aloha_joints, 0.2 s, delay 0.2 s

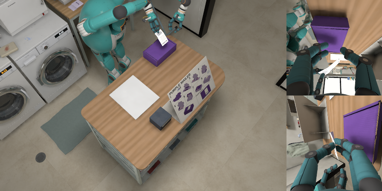R joints 136 12 -98 87 86 -94 -63, 461 77 1122, 68 -38 -62, -62 15 -77, 0, tips 0 -5 144, 12 6 146, -12 8 149. L joints 106 63 -98 69 -36 77 7, 536 199 1071, -10 -53 -84, 98 -20 0, 30, tips 0 24 145, 12 -23 146, -12 -23 146. Torso joints 484. Base. Camera 1143 -1110 2575, -29 39 -87, 84 53 -4
[1.858, 1.107, -1.716, 1.211, -0.623, 1.350, 0.127, 0.23, 0.000, 0.024, 0.145, 0.012, -0.023, 0.146, -0.012, -0.023, 0.146, 2.373, 0.212, -1.715, 1.525, 1.498, -1.642, -1.098, 0.00, 0.000, -0.005, 0.144, 0.012, 0.006, 0.146, -0.012, 0.008, 0.149, 0.484, 0.000, 0.000, 0.000]

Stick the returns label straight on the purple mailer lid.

[1.859, 1.108, -1.717, 1.212, -0.624, 1.348, 0.127, 0.23, 0.000, 0.022, 0.145, 0.012, -0.021, 0.146, -0.012, -0.021, 0.146, 2.358, 0.210, -1.715, 1.527, 1.495, -1.635, -1.077, 0.00, 0.000, 0.007, 0.138, 0.012, -0.010, 0.137, -0.012, -0.001, 0.145, 0.484, 0.000, 0.000, 0.000]
